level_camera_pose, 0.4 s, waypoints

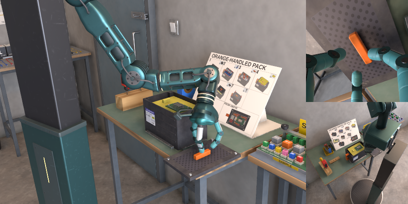R 145 565 1044, 0 100 0, 44 0 90, 41, tips 0 -29 153, 25 14 152, -25 15 152. Base. Camera 630, -2 35 94, 100 7 0
R536641511500600500544500590041t500500500i500500500m500500500 B500500500

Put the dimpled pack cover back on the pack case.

R536650511500600500543500590042
